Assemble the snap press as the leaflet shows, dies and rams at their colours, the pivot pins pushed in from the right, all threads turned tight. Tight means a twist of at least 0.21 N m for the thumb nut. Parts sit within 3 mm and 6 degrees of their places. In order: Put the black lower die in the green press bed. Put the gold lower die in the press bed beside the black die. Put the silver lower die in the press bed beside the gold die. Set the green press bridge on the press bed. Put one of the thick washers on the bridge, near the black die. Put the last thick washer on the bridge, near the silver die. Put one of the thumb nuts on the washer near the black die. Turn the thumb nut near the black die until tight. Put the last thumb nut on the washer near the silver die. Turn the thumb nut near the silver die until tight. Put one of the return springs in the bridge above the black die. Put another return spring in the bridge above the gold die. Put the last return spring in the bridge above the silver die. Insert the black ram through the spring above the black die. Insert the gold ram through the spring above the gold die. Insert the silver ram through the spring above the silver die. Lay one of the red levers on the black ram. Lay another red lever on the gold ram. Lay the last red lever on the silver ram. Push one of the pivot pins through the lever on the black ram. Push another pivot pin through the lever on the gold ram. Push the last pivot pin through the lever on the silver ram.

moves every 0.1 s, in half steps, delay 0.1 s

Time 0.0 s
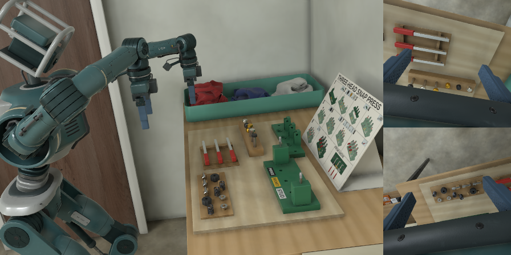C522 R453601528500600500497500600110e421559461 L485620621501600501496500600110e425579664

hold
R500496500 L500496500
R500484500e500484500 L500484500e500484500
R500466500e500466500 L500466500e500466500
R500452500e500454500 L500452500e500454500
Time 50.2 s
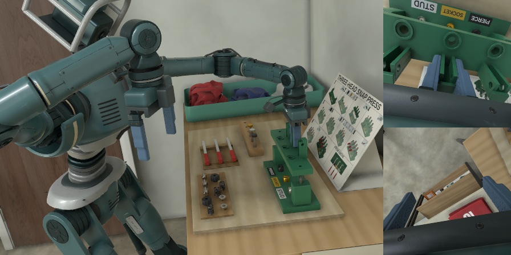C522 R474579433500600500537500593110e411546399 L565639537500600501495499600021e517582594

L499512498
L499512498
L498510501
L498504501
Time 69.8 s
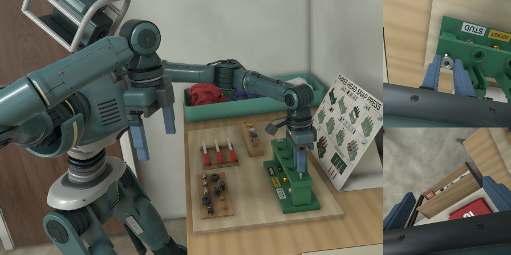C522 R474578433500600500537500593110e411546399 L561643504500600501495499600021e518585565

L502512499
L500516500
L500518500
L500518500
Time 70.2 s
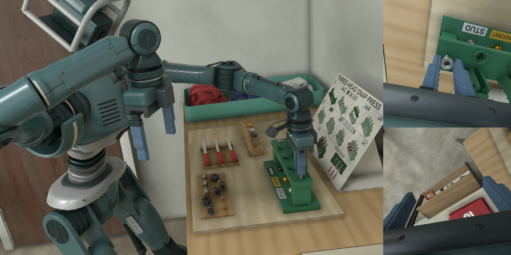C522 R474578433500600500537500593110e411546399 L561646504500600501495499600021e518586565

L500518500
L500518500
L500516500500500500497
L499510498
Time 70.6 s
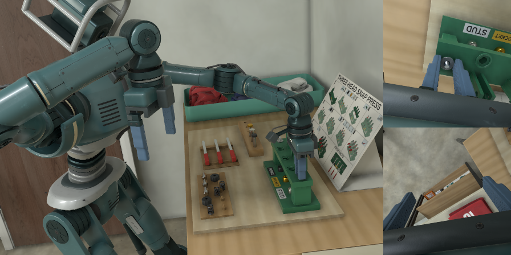C522 R474578433500600500537500593110e411546399 L562649504500600501495499600021e518588565

hold
hold
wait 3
L500500500500500500511
hold
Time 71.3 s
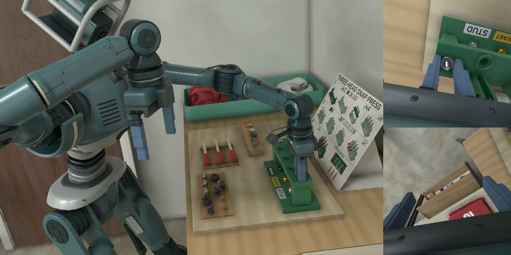C522 R474578433500600500537500593110e411546399 L562650504500600501495499600021e517588564

hold
hold
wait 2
L500488500e503486501
L498472501
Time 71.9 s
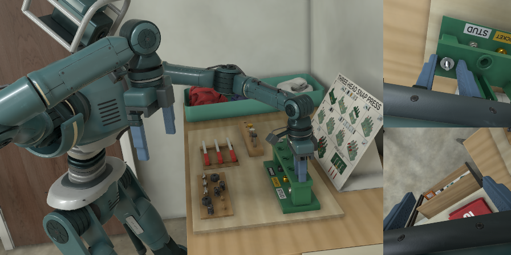C522 R474578433500600500537500593110e411546399 L561650504500600501495499600032e517587564

L496446502
L486430502500500500511
L453450508500504500500
L419484515500506500500
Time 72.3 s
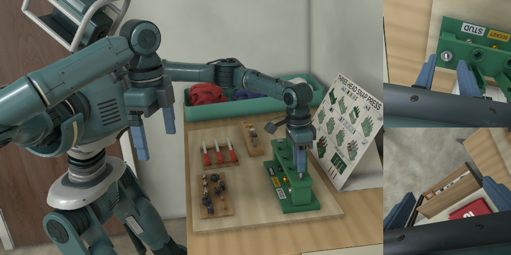C522 R474578433500600500537500593110e411546399 L560639504501600501495499600038e518583567

L401512519501506502500e500512564
L395528521501504502500e499512555
L396534518501504502500
L393536520501506502500
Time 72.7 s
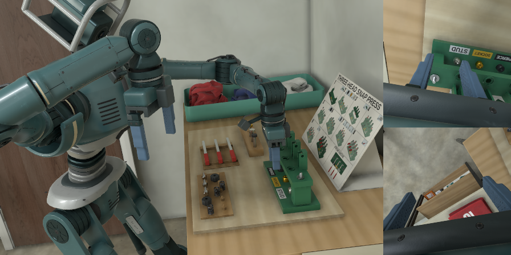C522 R474579433500600500537500593110e410546399 L539641509501600501500499600043e519585582

L396534518501506502500
L395536519501506502500
L395536519501506502500
L396534518501506502500
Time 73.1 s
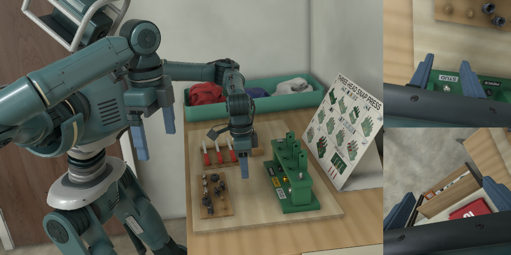C522 R474578433500600500537500593110e411546399 L519647512501600501504499600043e518589586

L398534518501506502500e494524507
L406538516501506502500e494524496
L429544513e492530497
L451550509498502501500e491530500
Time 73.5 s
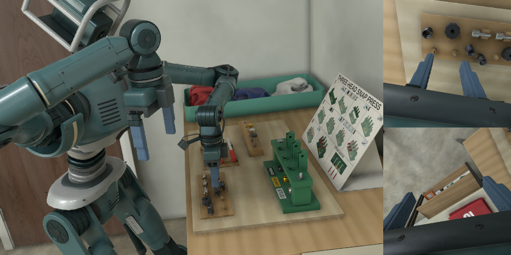C522 R474578433500600500537500593110e411546399 L496655516501600501508499600043e516596587

L474544505
L489532500
L497518499
L500508500
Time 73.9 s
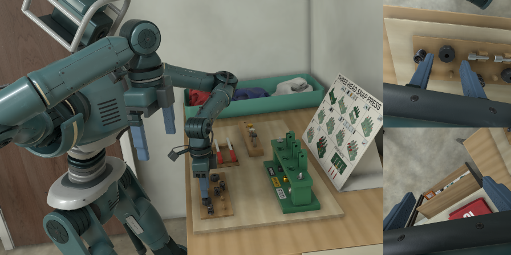C522 R474578433500600500537500593110e411546399 L491664517501600500509500600043e514600587

hold
hold
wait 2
L502498499
hold
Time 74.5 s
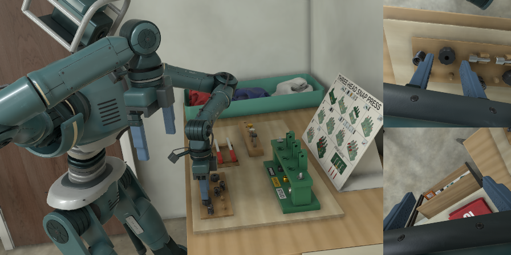C522 R474578433500600500537500593110e411546399 L491664517500600500509500600043e514600587

hold
hold
L500508500
L500518500
L500530500
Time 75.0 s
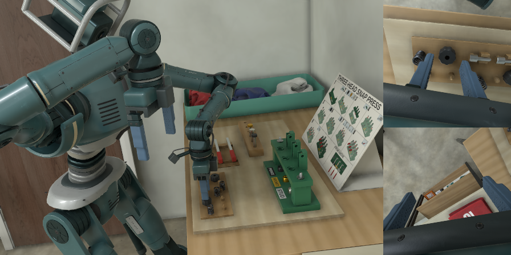C522 R474578433500600500537500593110e411546399 L491665517501600500509500600043e514600587

L500534500
L502530499
L500522500500498500500
L500512500
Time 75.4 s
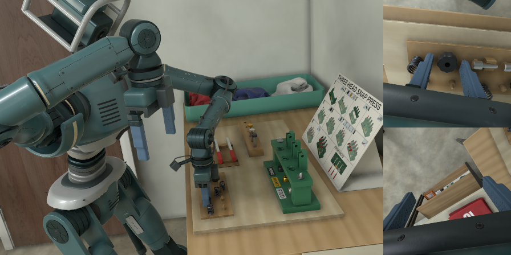C522 R474578433500600500537500593110e411546399 L492671516500600500509500600043e513603587

hold
L500500500
L500500500500500500460
L500500500500500500460
L500500500500500500460
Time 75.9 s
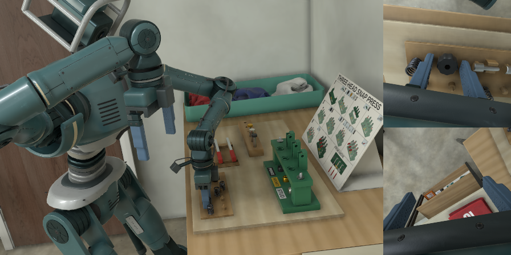C522 R474578433500600500537500593110e411546399 L491672517500600500508500600039e513604587

L500500500500500500466
hold
hold
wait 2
L500486500
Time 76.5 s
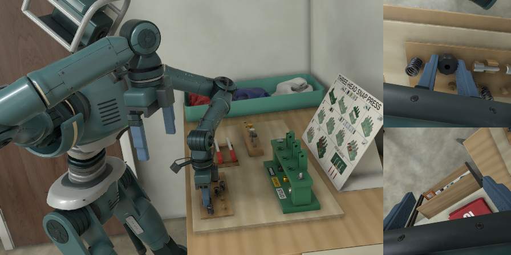C522 R474578433500600500537500593110e411546399 L491672517500600500508500600029e513604587

L503472503
L513452509500492500500
L527442521500480500500e508464527
L550442539502458499500
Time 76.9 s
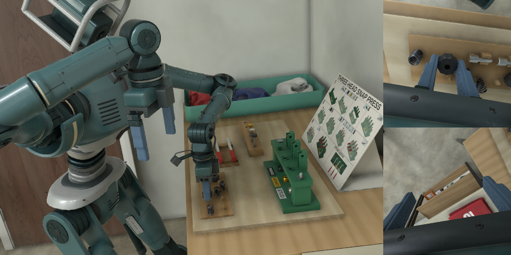C522 R474578433500600500537500593110e411546399 L493665518501600500504500600029e514602588

L570454552500442500500
L580462560500432500500
L584464565500430500500
L584464565500430500500
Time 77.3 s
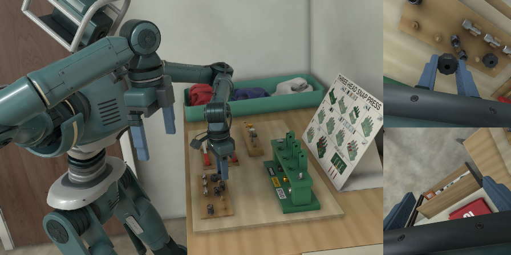C522 R474578433500600500537500593110e411546399 L510654531500600500456500590029e511593606

L586464564500430500500
L585464562502430499500e483470545
L584464563502432499500e484472538
L584462565500432500500e484474533
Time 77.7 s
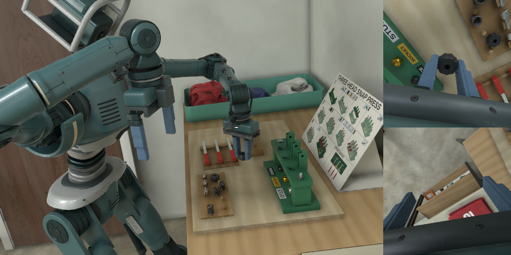C522 R474578433500600500537500593110e411546399 L528646545500600501417500556029e507587616

L584464565500430500500
L585464562500430500500
L585464562502430499500
L577468559502436499500
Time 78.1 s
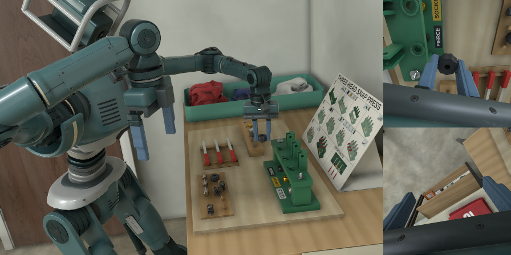C522 R474578433500600500537500593110e410546399 L544640557500600500401500513029e505584620

L567478551501442497500
L550498539501456497500
L533518525499474498500
L518528511500488500500
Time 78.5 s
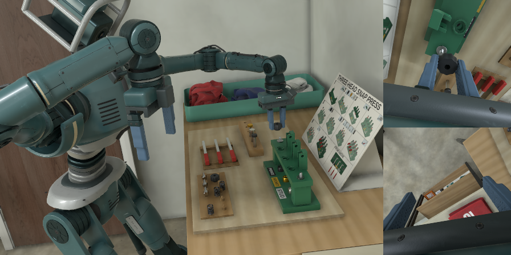C522 R474578433500600500537500593110e411546399 L557637567500600501403500475029e505583621

L509528505
L503518501
hold
hold
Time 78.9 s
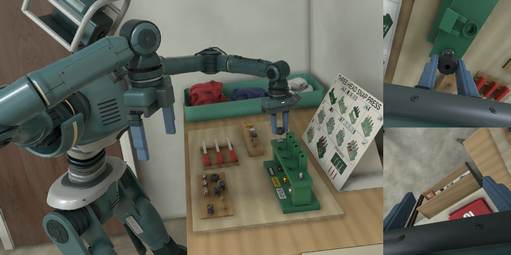C522 R474578433500600500537500593110e411546399 L559641568500600501404500472029e505585620

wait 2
L498506501
L498512501
L501516502
L501518502
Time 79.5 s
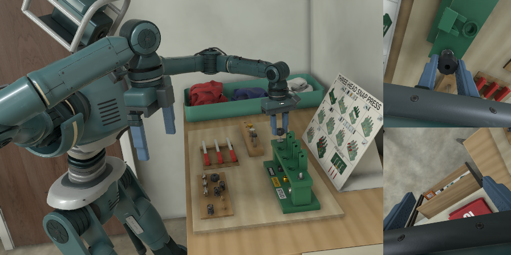C522 R474578433500600500537500593110e411546399 L559643568500600501404500472029e505585620

L500518500
L500516500
hold
hold
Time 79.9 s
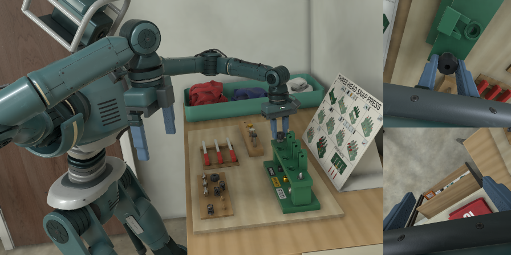C522 R473578433500600500537500593110e411546399 L559646568500600501404501472029e505586620

hold
L502502499500544500500e502492499
L502502499500588500500
L500502500500608500500
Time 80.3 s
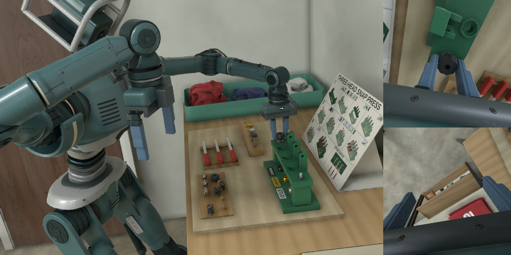C522 R473578433500600500537500593110e411546399 L559646568500600501400500493029e505586620

L500502500500608500500
L500502500500608500500
L500502500500608500500e502494499
L500502500500608500500
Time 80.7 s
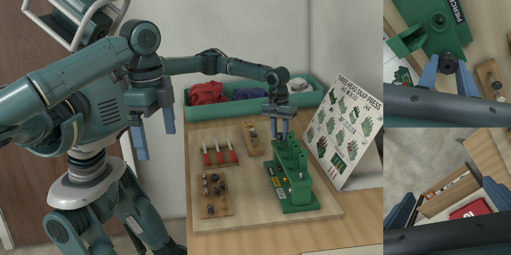C522 R474578433500600500537500593110e411546399 L559647568500600501425500566029e505586620

L498502501500608500500
L498500501500608500500
L498500501500610500500
L498500501500608500500e499492503
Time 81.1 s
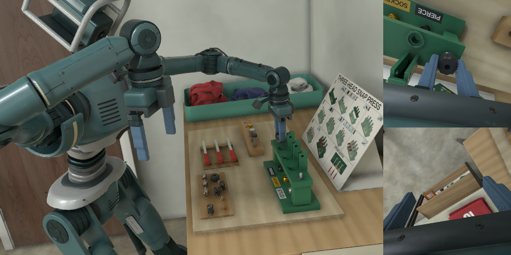C522 R474579433500600500537500593110e410546399 L559647568500600501495499600029e506585620

L499500503500608500500
L499500503500608500500
L499500503500608500500
L499500503500608500500
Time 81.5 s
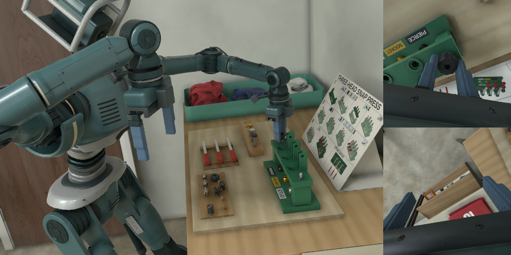C522 R474579433500600500537500593110e410546399 L559647568500600501567499574029e506584620

L499500503500608500500e499494503
L500500504500606500500
L500500504500608500500
L500500504500608500500
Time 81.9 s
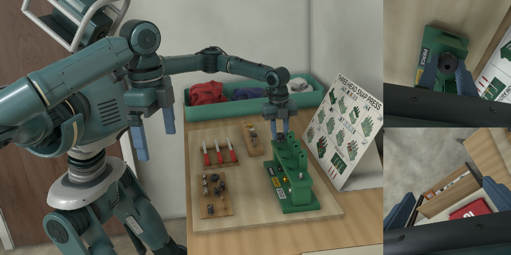C522 R474579433500600500537500593110e411546399 L559647568500600501600500494029e506584620

L500500504500608500500e499494503
L502500504500608500500
L502500504500608500500
L502500504499608498500
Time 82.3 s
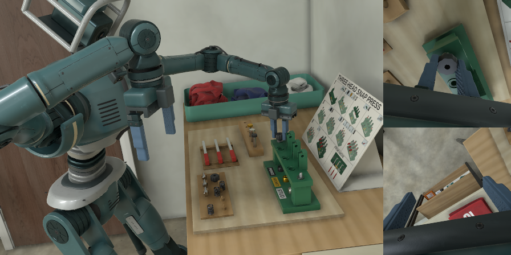C522 R473578433500600500537500593110e411546399 L558647568500600501573501431029e506583620

L502500504500608500500
L503500503500608500500e502490499
L503500503500608500500
L503500503500608500500
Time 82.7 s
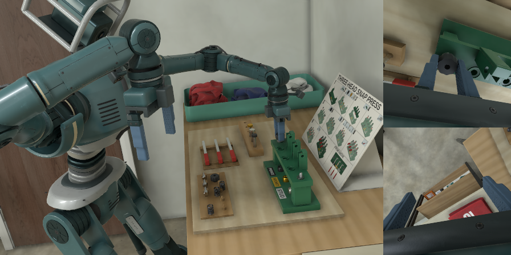C522 R473578433500600500537500593110e411546399 L558647568500600501492501400029e506582620

L503500503500600500500
L503500501500564500500
hold
hold
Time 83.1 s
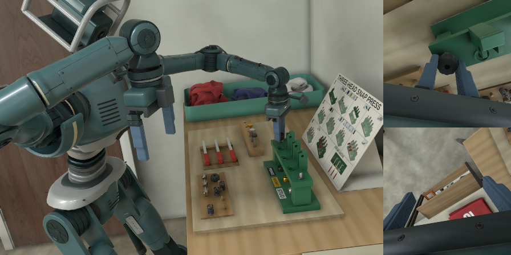C522 R473578433500600500537500593110e411546399 L558647568500600501447501415029e506582620

L503500501500500500500
hold
hold
L503500501500498500512
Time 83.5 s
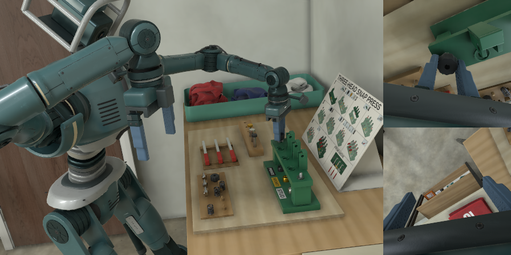C522 R473578433500600500537500593110e411546399 L558647568500600501446501416029e506582620

hold
hold
hold
L500498500500492500500
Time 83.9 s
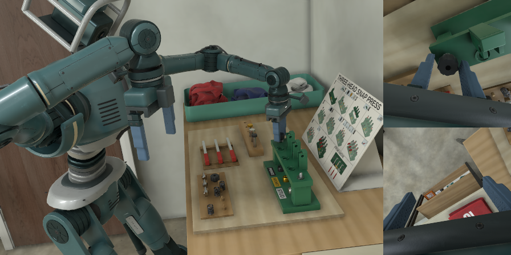C522 R474578433500600500537500593110e411546399 L559647568500600501447501415041e506582620

L500498500500454500500
L500500500500414500500
L500500500500394500500e500498500
L500500500500388500500
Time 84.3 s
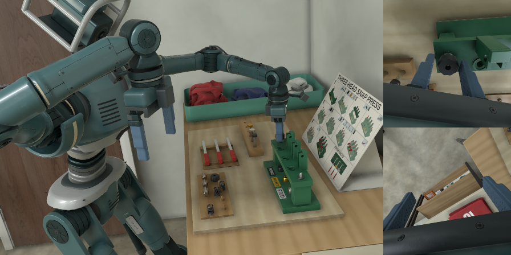C522 R474578433500600500537500593110e411546399 L559647568500600501486501401041e506583620

L500500500500388500500
L500502500500390500500
L500500500500390500500
L500500500500390500500e500500500
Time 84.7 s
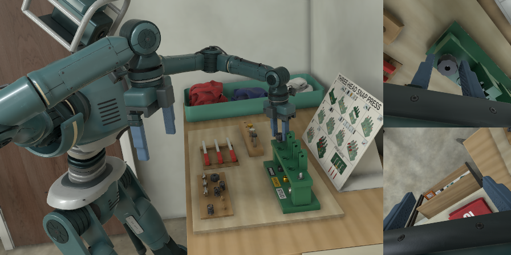C522 R474578433500600500537500593110e411546399 L559647568500600501571501429041e506584620

L500500500500390500500
L500500500500390500500
L500500500500388500500e502496499
L500500500500388500500
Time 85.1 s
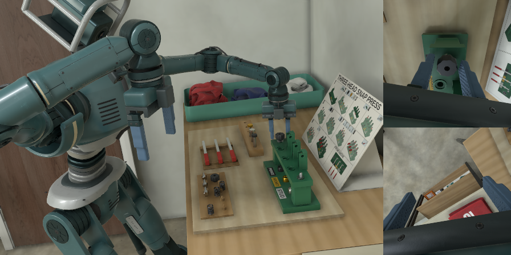C522 R474578433500600500537500593110e410546399 L559647568500600501600500492041e505584620

L500498500500390500500
L500500500500388500500
L500500500500390500500
L500500500498390501500
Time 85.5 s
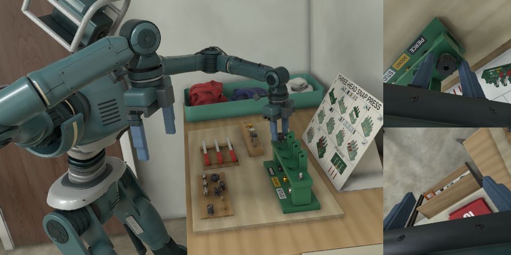C522 R474578433500600500537500593110e411546399 L559647568501600501574499568041e506584620

L500500500498390501500e500500500
L500500500500390500500
L499500498500390500500
L499502498500388500500
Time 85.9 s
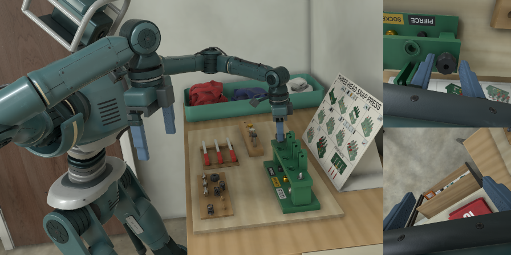C522 R474578433500600500537500593110e411546399 L559647568501600501502499600041e505584620

L500500500500388500500e500498500
L501500502500388500500
L501500502500390500500
L500500500498390501500
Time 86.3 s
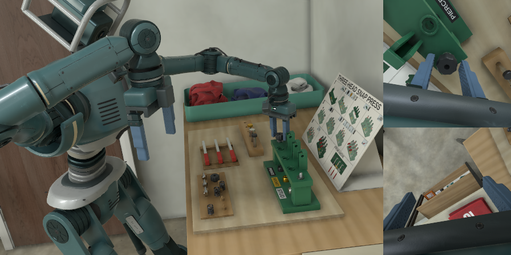C522 R474578433500600500537500593110e411545399 L559647568501600501428500569041e505585620

L500500500498390501500
L500500500500388500500e502496499
L500500500500388500500
L500498500500396500500
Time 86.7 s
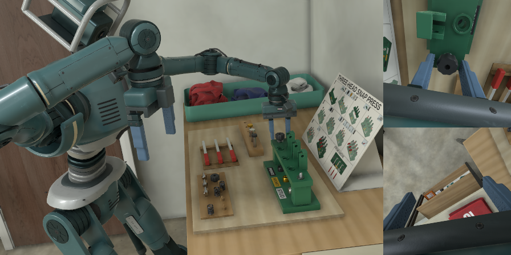C522 R474579433500600500537500593110e410546399 L559647568500600501400500495041e505586620

L500500500500436500500
L500500500500476500500
hold
L500500500500500500460
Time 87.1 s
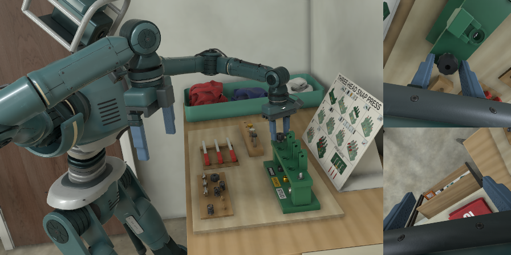C522 R474578433500600500537500593110e411546399 L559647568500600501410501457041e505586620

hold
hold
hold
L501500502500508500500
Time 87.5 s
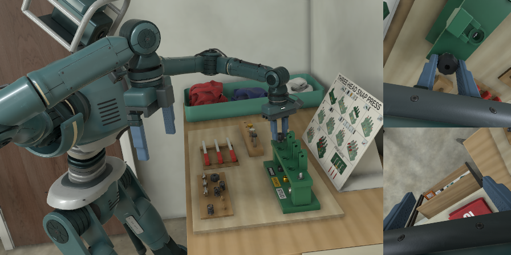C522 R474578433500600500537500593110e411546399 L559647568500600501410501457030e505586620

L501500502500546500500
L501500502500586500500
L500500500500606500500
L500500500500610500500e502494499
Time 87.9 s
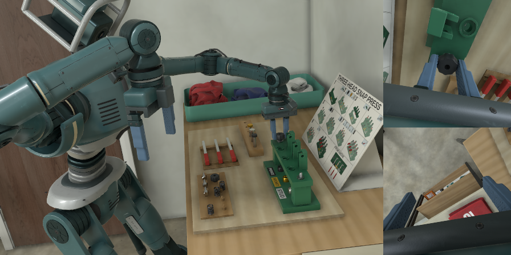C522 R474578433500600500537500593110e411546399 L559647568500600501400500498030e505586620

L500500500500612500500
L500500500500612500500
L500500500500610500500
L500500500500610500500e502494499
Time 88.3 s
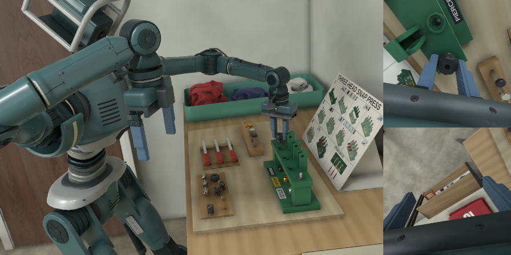C522 R474578433500600500537500593110e411546399 L559647568500600501430499571030e505585620

L500500500499610498500
L498500501499612498500
L499500503500610500500
L499500503500612500500e499492503
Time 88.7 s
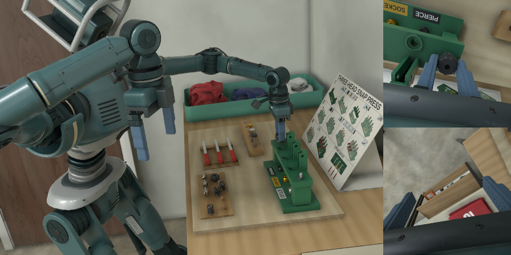C522 R474579433500600500537500593110e411546399 L559647568500600501504499600030e506585620

L499500503500612500500
L499500503500610500500
L499500503500610500500
L499500503500610500500
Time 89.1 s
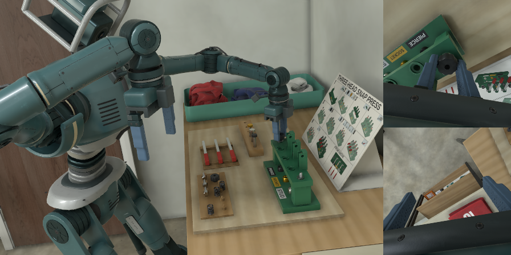C522 R474578433500600500537500593110e411546399 L559647568500600501576499565030e506584620

L499500503500610500500
L500500504500612500500e499492503
L500500504500612500500
L502500504500610500500
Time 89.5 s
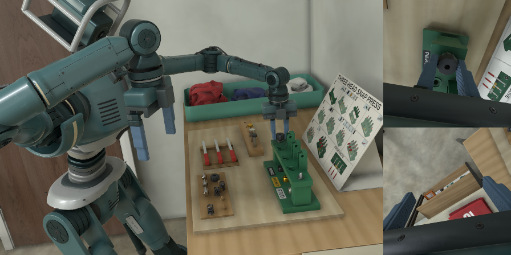C522 R474578433500600500537500593110e411546399 L559647568500600501599500489030e506584620

L502500504500612500500
L502498504500610500500
L502498504501610497500e501490502
L502498504501612497500
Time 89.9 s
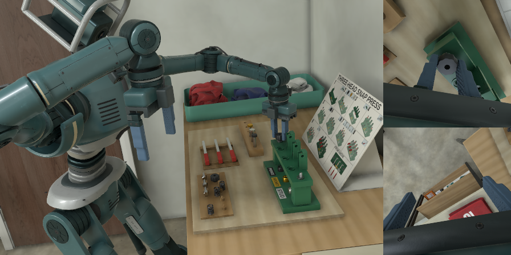C522 R474579433500600500537500593110e410546399 L558647568500600501561501420030e506584620

L502498504500612500500
L502498504500610500500
L503498501499610498500
L503498501499606498500
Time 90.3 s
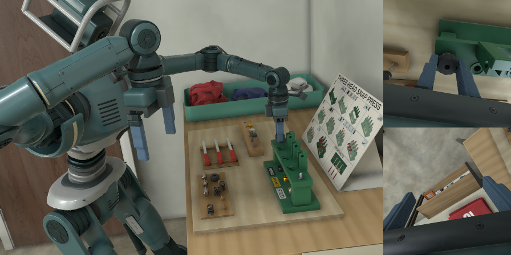C522 R474578433500600500537500593110e411546399 L558647568500600501483501401030e506583620

L503498501499568498500
hold
hold
hold
